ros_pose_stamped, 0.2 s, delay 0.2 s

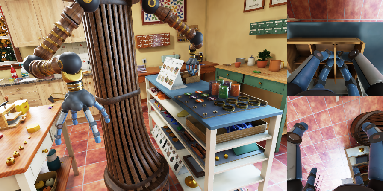R 376 -506 155, 0 0 -100, 0 100 0, 195, tips 0 -110 179, 109 0 179, 0 109 179, -109 0 179. L 24 887 73, -1 0 -100, 96 28 0, 7, tips 0 14 178, 13 -1 179, 0 -13 178, -14 1 178. Base. Camera 1030 -733 505, -71 62 -33, 68 73 -9
right_pose: {position: {x: 0.3758, y: -0.5061, z: 0.1549}, orientation: {x: 0.000, y: -1.000, z: 0.000, w: 0.001}}
right_gripper: {position: 0.1954}
right_thumb: {thumb_x: 0.0000, thumb_y: -0.1096, thumb_z: 0.1789}
right_index: {index_x: 0.1094, index_y: 0.0000, index_z: 0.1790}
right_middle: {middle_x: 0.0000, middle_y: 0.1094, middle_z: 0.1790}
right_ring: {ring_x: -0.1094, ring_y: 0.0000, ring_z: 0.1790}
left_pose: {position: {x: 0.0244, y: 0.8866, z: 0.0732}, orientation: {x: -0.602, y: -0.799, z: 0.001, w: 0.003}}
left_gripper: {position: 0.0074}
left_thumb: {thumb_x: 0.0000, thumb_y: 0.0138, thumb_z: 0.1782}
left_index: {index_x: 0.0125, index_y: -0.0008, index_z: 0.1787}
left_middle: {middle_x: 0.0003, middle_y: -0.0132, middle_z: 0.1784}
left_ring: {ring_x: -0.0136, ring_y: 0.0005, ring_z: 0.1780}
base: {forward: 0.0000, left: 0.0000, turn_left: 0.000}

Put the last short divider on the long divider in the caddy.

left_pose: {position: {x: 0.0229, y: 0.8865, z: 0.0668}, orientation: {x: -0.602, y: -0.799, z: 0.001, w: 0.003}}
left_gripper: {position: 0.0000}
left_thumb: {thumb_x: 0.0020, thumb_y: 0.0058, thumb_z: 0.1742}
left_index: {index_x: 0.0006, index_y: 0.0063, index_z: 0.1718}
left_middle: {middle_x: -0.0040, middle_y: -0.0021, middle_z: 0.1723}
left_ring: {ring_x: -0.0055, ring_y: -0.0062, ring_z: 0.1729}
base: {forward: 0.0001, left: -0.0001, turn_left: 0.000}
